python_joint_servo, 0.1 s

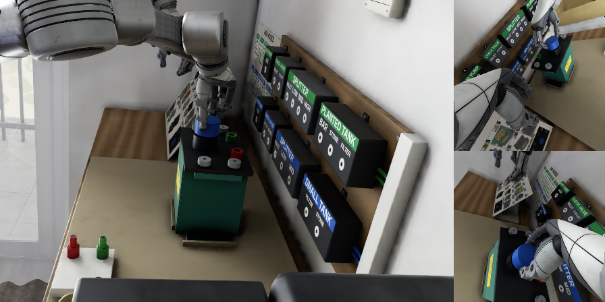R joints 109 51 -93 105 103 -42 16, 650 1 271, -1 -1 -100, 50 86 -2, 48, tips 13 17 134, 25 82 135, 7 82 135, -11 44 65. L joints 106 89 -87 124 102 -58 24, 571 271 315, -8 5 -100, -82 57 9, 44, tips 14 -21 134, 26 -81 136, 6 -80 135, -11 -44 71. Torso joints 656. Base. Camera 516 -941 623, 18 90 -40, 98 -13 14
right.servo_j([1.906, 0.887, -1.626, 1.826, 1.800, -0.727, 0.277])
right.gripper.move(0.048)
right.move_thumb(0.013, 0.017, 0.134)
right.move_index(0.025, 0.082, 0.135)
right.move_middle(0.007, 0.082, 0.135)
right.move_ring(-0.011, 0.044, 0.065)
left.servo_j([1.849, 1.545, -1.520, 2.168, 1.777, -1.011, 0.428])
left.gripper.move(0.044)
left.move_thumb(0.014, -0.021, 0.134)
left.move_index(0.026, -0.081, 0.136)
left.move_middle(0.006, -0.080, 0.135)
left.move_ring(-0.011, -0.044, 0.071)
torso.move(0.656)
base.move(0.000, 0.000, 0.000)

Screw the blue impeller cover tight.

right.servo_j([1.999, 0.884, -1.774, 1.948, 1.435, -0.727, 0.958])
right.gripper.move(0.033)
right.move_thumb(0.014, 0.030, 0.133)
right.move_index(0.025, 0.077, 0.134)
right.move_middle(0.007, 0.076, 0.134)
right.move_ring(-0.011, 0.045, 0.062)
left.servo_j([1.850, 1.545, -1.520, 2.168, 1.776, -1.011, 0.429])
left.move_thumb(0.013, -0.020, 0.134)
